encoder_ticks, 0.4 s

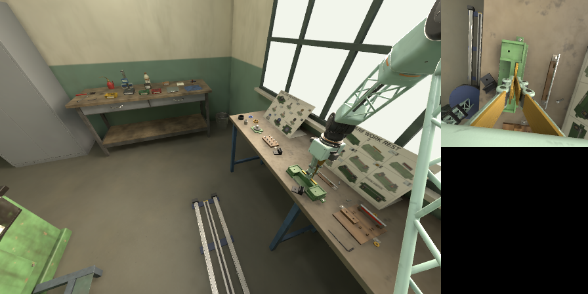R joints -6 41 104 0 35 -42, 793 78 72, 0 0 -100, 74 -67 0, 5. Torso joints 147. Base. Camera 54 252 728, 68 38 -63, 49 -87 0
1982,2520,3231,2052,2442,1566,5,147,0,0,2048

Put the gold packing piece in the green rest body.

1983,2520,3231,2051,2442,1567,20,147,0,0,2048
